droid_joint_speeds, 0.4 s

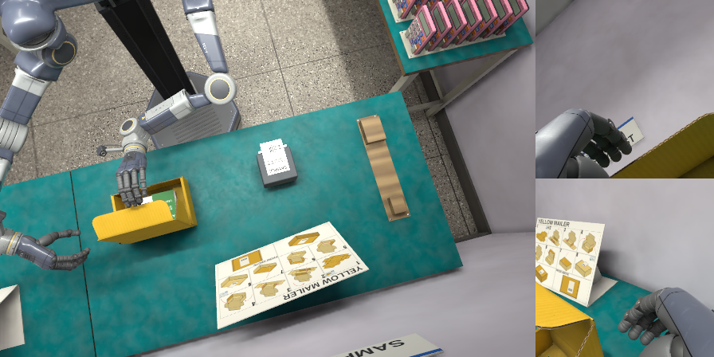R joints 63 70 -50 52 102 -83 -16, 567 -406 1006, 0 67 -74, 98 14 12, 45, tips 15 17 125, 21 77 125, 4 77 125, -12 78 122, -27 80 110. L joints -18 63 -93 70 -51 -84 106, 538 -216 1035, 95 -23 -22, -22 5 -98, 46, tips 15 -16 124, 21 -77 125, 4 -77 125, -12 -77 122, -28 -80 109. Torso joints 540. Base. Camera 813 63 1937, -17 9 -98, 46 89 0

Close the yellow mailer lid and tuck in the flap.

[0.00, 0.00, 0.00, 0.00, 0.00, 0.00, 0.00, 0.53, 0.000, 0.000, 0.000, 0.000, 0.000, 0.000, 0.000, 0.000, 0.000, 0.000, 0.000, 0.000, 0.000, 0.000, 0.000, 0.21, 0.15, 0.37, 0.68, 0.82, 0.07, -0.74, 0.52, 0.000, 0.000, 0.000, 0.000, 0.000, 0.000, 0.000, 0.000, 0.000, 0.000, 0.000, 0.000, 0.000, 0.000, 0.000, 0.001, 0.000, 0.000, 0.000]
